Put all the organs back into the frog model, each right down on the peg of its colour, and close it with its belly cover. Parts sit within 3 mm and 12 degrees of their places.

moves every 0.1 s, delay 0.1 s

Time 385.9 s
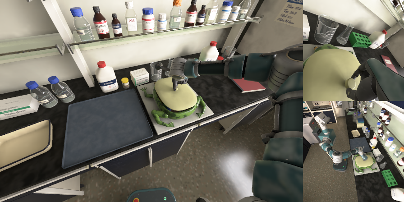C550 R533619377502600500542499591012t515528624i516565625m507545562r490543556l478542550e582539305 E495549

hold
hold
hold
hold
hold
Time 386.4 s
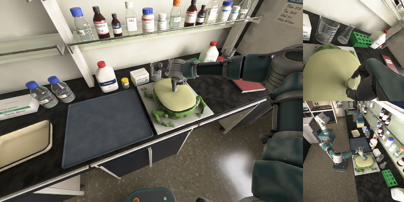C550 R533620377502600500542500591012t516528625i515565625m507545562r490543556l478542550e582539305 E495549

R500498500
hold
hold
hold
R499499498501500501500
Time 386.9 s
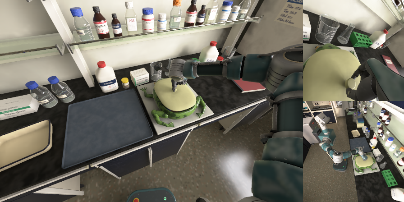C550 R533620377502600500542500591012t516528625i515565625m507545562r490543556l478542550e582540305 E495549

R499501497501500502500
R500502497501500502500
R500502498
R499502499
R499503499
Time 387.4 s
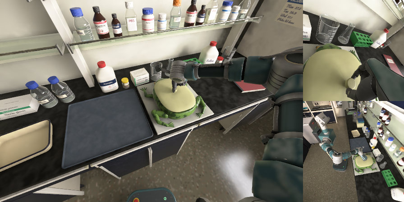C550 R533621376499600501542500591012t516528625i515565625m507545562r490543556l478542550e583541304 E495549

R499503499
R499504499
R499503499
R499502499
Re498499501
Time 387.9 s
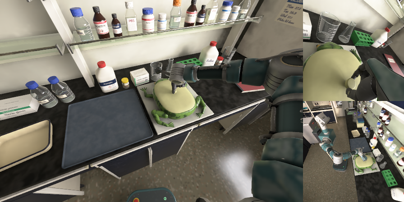C550 R533624377499600501542500591012t516528625i515565625m507545562r490543556l478542550e583542305 E495549

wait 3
R499500498t501509498i501491498
Rt499500500i500499500
Rt500499500i500501500
Rt500498500i500501500
Rt500498500i500502500
Rt500497500i500502500
Rt500492500i500508500m500499504r500500503l500499503
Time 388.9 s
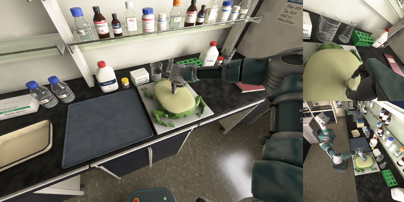C550 R533624377499600501542499591016t515525625i515568626m507545562r490543556l478542550e582542305 E495549

Rt500491500i500509500m500499506r500499504
Rm500500506r500498507l501498506
Rt500497500m499500506r500499504l501499503
Rm499500506l501498503
Rr500500502l501499503
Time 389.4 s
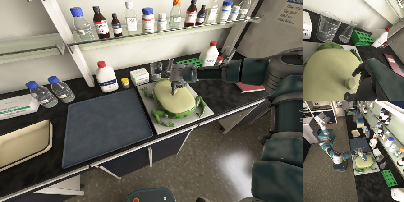C550 R533624377499600501542500591029t515516625i515578626m506544570r490541562l478540556e582542305 E495549

R499497499
R499494499r500500502
R499488499r500500502l500500501
R499481499m500500501l500500501
R500475496t500495500i500505500
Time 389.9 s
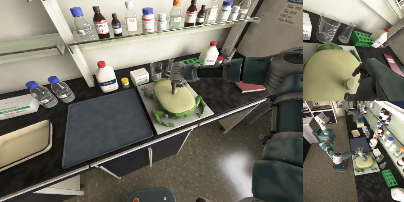C550 R533621377499600501542499591030t515516625i515578626m506544574r490541565l479539559e583540304 E495549

R500471490t500489500i500510500r500499501e508485491
R501470484t500485500i500515500e510484489
R501471479t500486499i500513499e512485487
R501476478
R500483481t500496500
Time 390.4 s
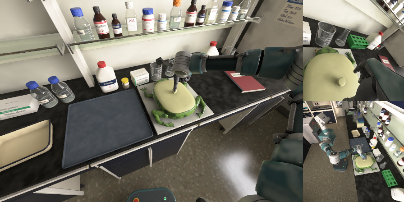C550 R534606370499600501542499591053t515500624i515594626m506544574r490540566l479539559e589532298 E495549

R500490486i500501500
R499495491
R499497495500500500500
R499498497
hold
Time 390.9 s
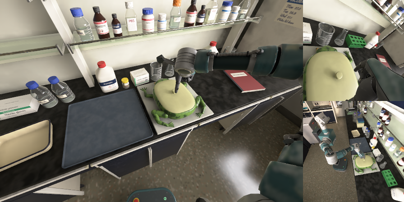C550 R534602364499600501542499591057t515498625i515596625m506544574r490540566l479539559e591531296 E495549

hold
hold
hold
hold
hold
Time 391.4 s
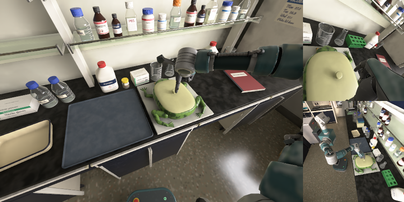C550 R534602364499600501542499591057t515498625i515596625m506544574r490540566l479539559e591531296 E495549

hold
hold
hold
hold
hold
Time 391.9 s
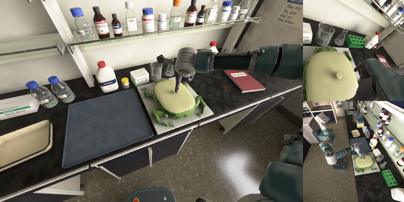C550 R534602364499600501542499591057t515498625i515596625m506544574r490540566l479539559e591531296 E495549

done
